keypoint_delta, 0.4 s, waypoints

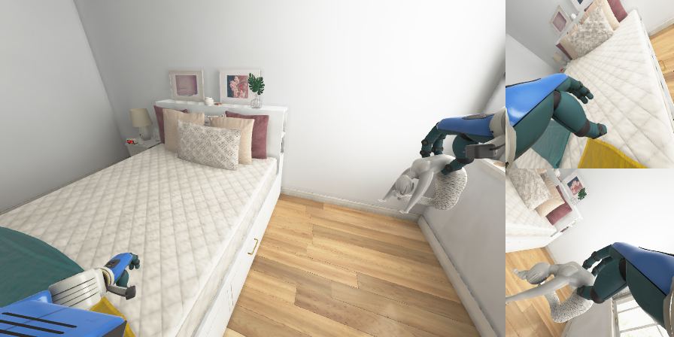R 406 178 361, 25 91 31, 3 -33 94, 25, tips 14 22 124, 29 62 125, 4 63 125. L -376 574 340, -4 99 17, 25 17 -95, 60, tips 15 -9 124, 22 -84 125, 4 -84 125. Base. Head 20 29. Camera 857, 0 48 88, 100 0 0

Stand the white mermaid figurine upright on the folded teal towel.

R501500500499495515498505486t508537486i491477489m501489495 L500500500502501496500499505t500500500i500501500m500500500 B384506500
